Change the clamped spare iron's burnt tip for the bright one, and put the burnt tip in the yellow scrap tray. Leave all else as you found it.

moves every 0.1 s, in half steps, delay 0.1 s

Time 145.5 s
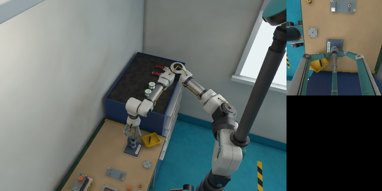C543 R494799473500600499435501576019t500484699i515507699m487510699e561712535

R501496498502524501500
R500496497502522501500i459481479m534472480
R500496497500522500500
R500496497500522500500
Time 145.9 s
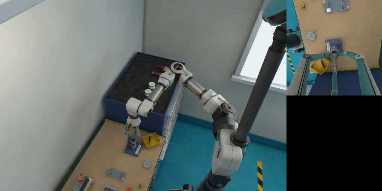C543 R494799473500600500446500584019t500484699i515507699m487510699e561712535

R501496498500522500500e500492497
R501496498500522500500i459483479m534471480
R501496498500524500500
R500496497500524500500i458484479m532470480
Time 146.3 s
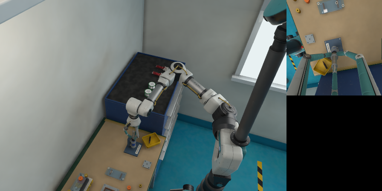C543 R495799473500600500457500590019t500484699i515506699m487510699e561711535

R500496497500524500500
R500496497500522500500
R501496498500522500500
R501496498500522500500i457485479m532468480
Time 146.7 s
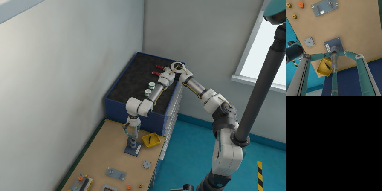C543 R494799473500600499469501595019t500484699i515506699m487510699e561711535

R501496498500524500500
R503496497500522500500
R504496498500516500500i458487479m532466478
hold
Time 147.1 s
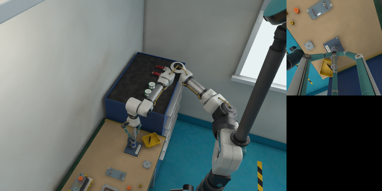C543 R494799473500600499480501598019t500484699i514505699m487511699e561711535

Ri457489479m531464478
hold
Ri456490479m530462478
hold
R504496498500508500500i456491479
R504496498500516500500
